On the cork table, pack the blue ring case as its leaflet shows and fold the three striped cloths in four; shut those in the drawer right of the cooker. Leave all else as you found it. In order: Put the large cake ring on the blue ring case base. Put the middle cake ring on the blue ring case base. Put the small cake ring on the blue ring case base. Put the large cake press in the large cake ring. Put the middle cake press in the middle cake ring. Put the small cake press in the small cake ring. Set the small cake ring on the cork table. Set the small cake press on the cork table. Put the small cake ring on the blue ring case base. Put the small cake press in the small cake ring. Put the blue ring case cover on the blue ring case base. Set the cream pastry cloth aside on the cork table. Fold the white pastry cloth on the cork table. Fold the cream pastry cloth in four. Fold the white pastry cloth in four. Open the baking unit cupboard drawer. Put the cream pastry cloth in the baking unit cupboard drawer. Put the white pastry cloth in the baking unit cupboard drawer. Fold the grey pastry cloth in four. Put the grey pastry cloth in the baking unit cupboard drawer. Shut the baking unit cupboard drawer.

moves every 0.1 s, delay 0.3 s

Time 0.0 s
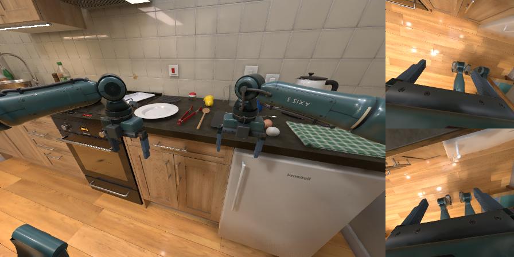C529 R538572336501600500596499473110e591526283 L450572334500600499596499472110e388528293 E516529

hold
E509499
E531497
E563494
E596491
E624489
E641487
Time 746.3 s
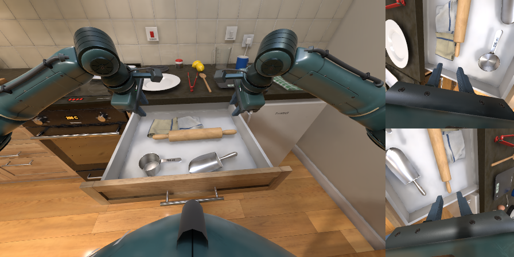C542 R536561344494586550491450586033e606541294 L461562343503587550494550413035e394543292 E500541

B490476466
B489474463
B489472461
B488471459
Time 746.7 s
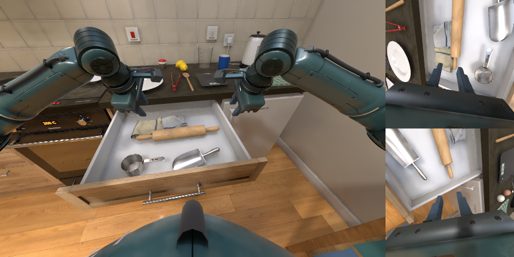C542 R536561344494587550491450586033e608542292 L461562343503587549494550413035e396543293 E500541

B487469457
B486468454
B486467452
B485466451
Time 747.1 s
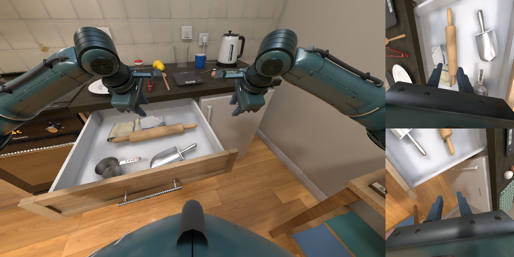C542 R536561344494587550491450586033e606542294 L461562343503587549494550413035e394543292 E500541

L500500500 B484464449
B484463448
B484462447
B484462446
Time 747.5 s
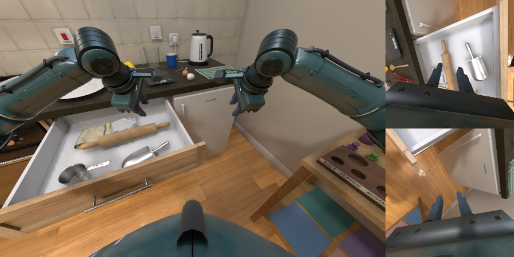C542 R536561344494587550491450586033e609541291 L461562343503587549494550413035e397543293 E500541

B483461444
B482461443
B482460443
B483460443
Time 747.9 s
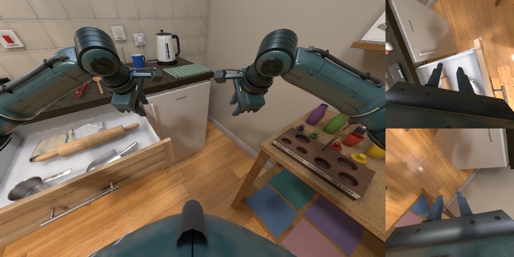C542 R536561344494587550491450586033e606542294 L461562343503587549494550413035e394543292 E500541

B483460443
B482460442
B482459442
B483459443
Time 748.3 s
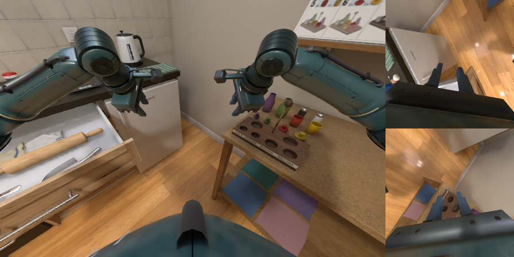C542 R536561344494586550491450586033e610542291 L461562343503587549494550413035e397543294 E500541

B483460444
B483461444
B483462445
B483462446
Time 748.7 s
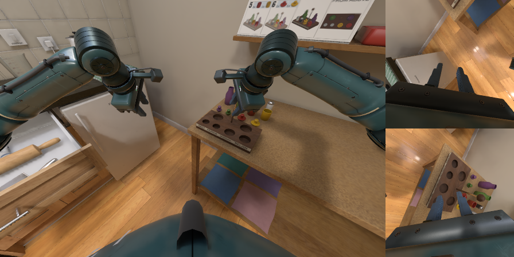C542 R536561344494586550491450586033e606542294 L461561343503587550494550413035e394543292 E500541

B484463447
B484464448
B485465450
B485466452
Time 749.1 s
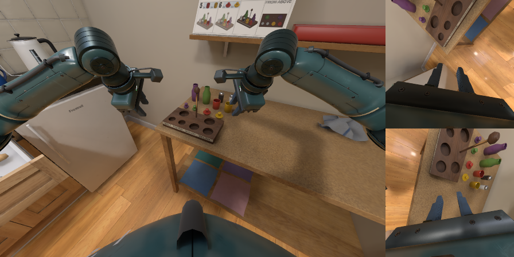C542 R536561344494587550491450586033e606542294 L461562343503587549494550413035e394543292 E500541

B486467453
B487468455
B488470458
B488472460
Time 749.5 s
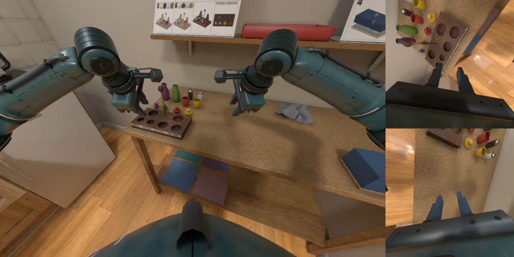C542 R536561344494586550491450586033e609542292 L461562343503587549494550413035e397543293 E500541

B489473462
B490475464
B490477467
B491479470
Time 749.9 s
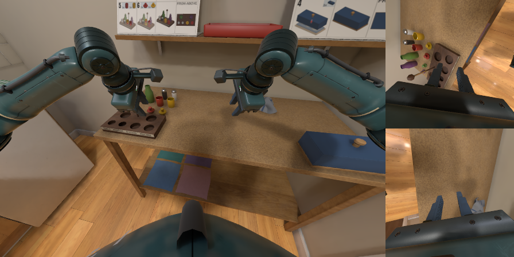C542 R536561344494586550491450586033e608542292 L461562343503587550494550413035e396543293 E500541

B492480473
B493482475
B494485478
B495487481
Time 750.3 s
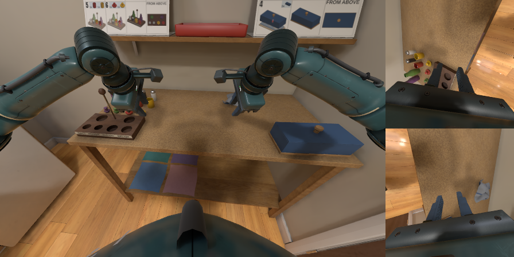C541 R536561345494586550491450586033e608542293 L461561343503587550494550413035e395543293 E500541

B496489485
B496491488
B497493491
B498495494
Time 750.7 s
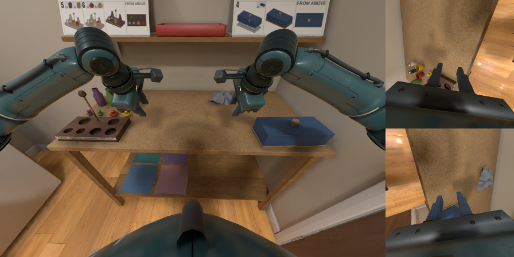C542 R536561345494586550491450586033e606542294 L461561343503587550494550413035e394543292 E500541

B500498497
B506500499
B519500500
B534500500
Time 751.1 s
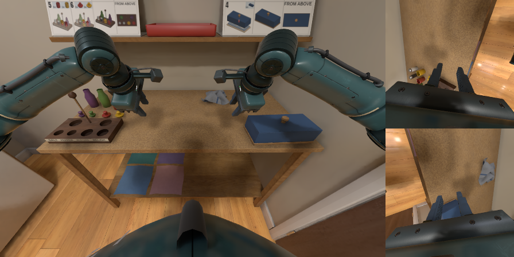C542 R536561345494586550491450586033e606542294 L461561343503587550494550413035e394543292 E500541

L501502503500500500500 B548500500
L500501502 B555500500
B555500500
B547500500
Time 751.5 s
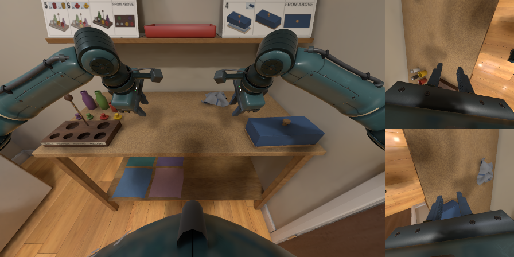C541 R536561345494586550491450586033e606542298 L461561343503587550494550414035e393543295 E500541

B535500500
B520500500
L500499498
hold
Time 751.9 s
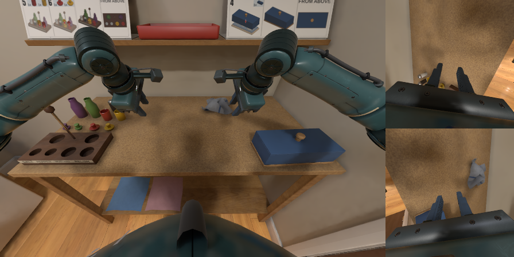C542 R536562344494587550491450586033e606541295 L461562343503587550494550413035e394543293 E500541

hold
hold
R500501501
hold
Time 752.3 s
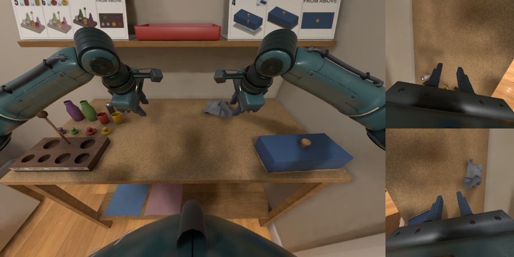C542 R536561345494587550491450586033e606542295 L461561343503587550494550414035e394543292 E500541

hold
R500500500 B500502500
B501507500
B503515499
B505523498
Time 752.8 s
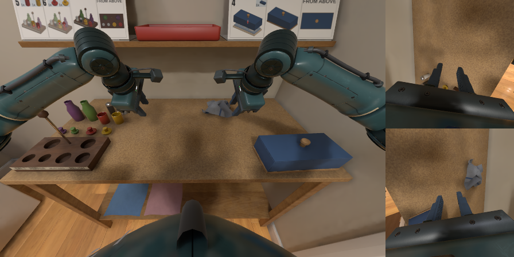C542 R536562345494586550491450586033e606542294 L461561343503587550494550414035e394543292 E500541

B506529498
B507532498
B507532498
B506530498
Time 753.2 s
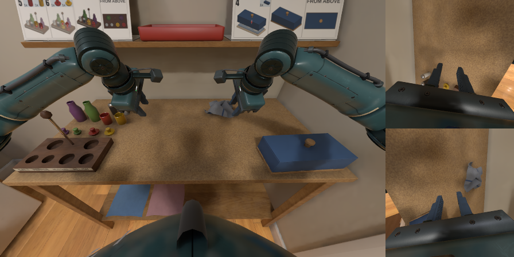C542 R536562345494586550491450586033e604542295 L461562343503587550494550414035e392543293 E500541

B505527498
B504521499
B503514499
B502506500
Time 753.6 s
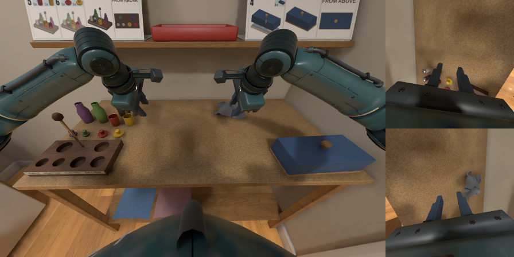C542 R536562344494587550491450586033e606542294 L461562343503587550494550414035e394543292 E500541

hold
hold
hold
hold
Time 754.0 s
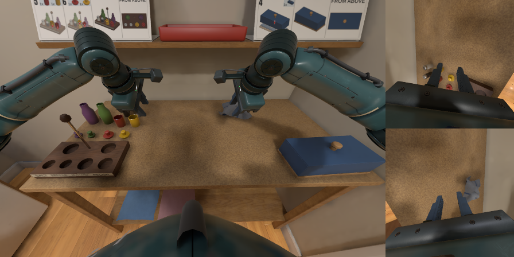C542 R536561344494587550491450586033e606542294 L461562343503587550494550414035e394543292 E500541

R501504507500495497500
R502507514500489493500
R501509518501487491500
R501509517501487492500
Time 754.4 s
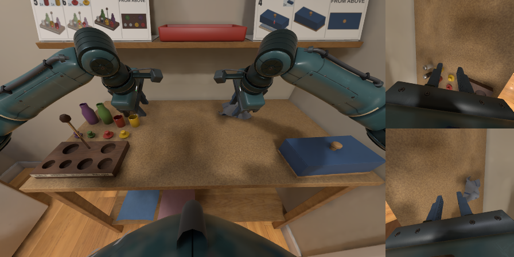C542 R536562345494586550490450586033e606542295 L461562343503587550494550414035e394543292 E500541

R502509517501487492500
R502508517501487492500
R501509517501488492500
R501508517501488492500
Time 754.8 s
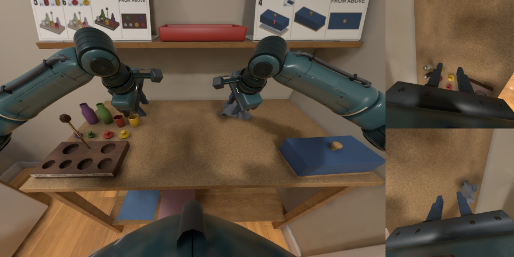C542 R537565352495587550468452581033e605542295 L461562343503587550494550414035e394543292 E500541

R502508517501487492500
R502508517501487492500
R502509517501487492500
R502509518501487491500
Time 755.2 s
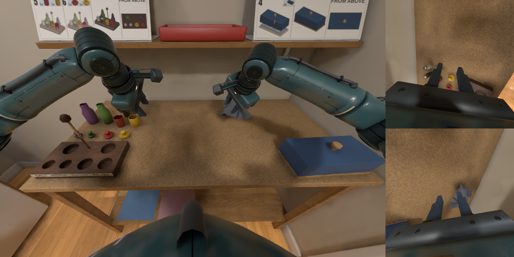C542 R537569358497587550450455574033e603543297 L461561343503587550494550414035e394543292 E500541

R502508518501488492500
R501508517501488492500
R501509517501487492500
R501509517501487492500
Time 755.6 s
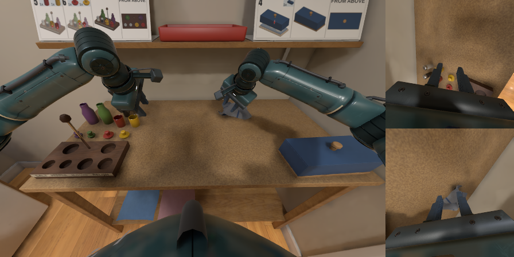C542 R538573367498586550429463560033e600543298 L461561343503587550494550414035e394543292 E500541

R502509517500488492500
R502508517501488492497
R502508517501487491500
R502508517501487491500
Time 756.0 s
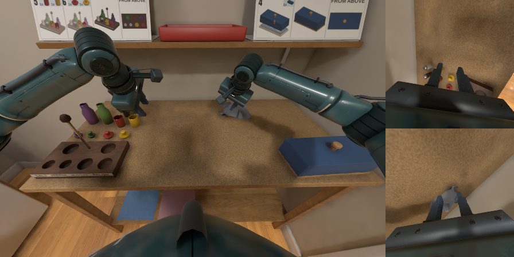C542 R539577374499586551416472546033e597543300 L461561343503587550494550414035e394543292 E500541

R501508517501487492500
R501508517501487492500
R502509517501487492500
R502509517501488492500
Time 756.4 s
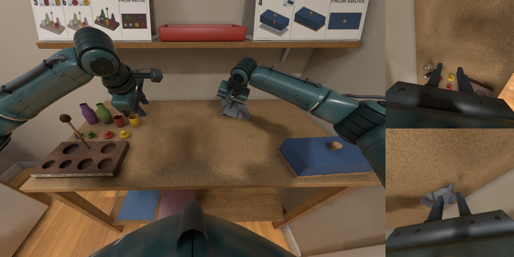C542 R539580382500586552406483528030e594543302 L461561343503587550494550414035e394543292 E500541

R502509517501488492500
R501510515501488492500
R501511512500492495500
R500512510
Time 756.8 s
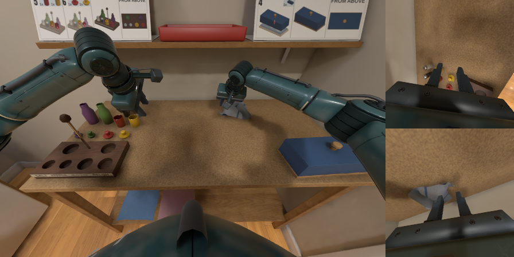C542 R540584388500585552401493512030e591544303 L461561343503587550494550414035e394543292 E500541

R500512509
R500512507
R500513506
R500514507
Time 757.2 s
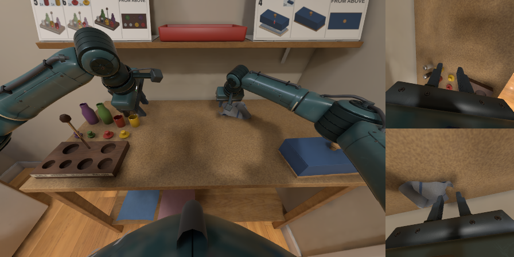C542 R540589394500585553400500500030e586546305 L461561343503587550494550414035e394543292 E500541

R500513507
R500513507
R500512506
R500510505
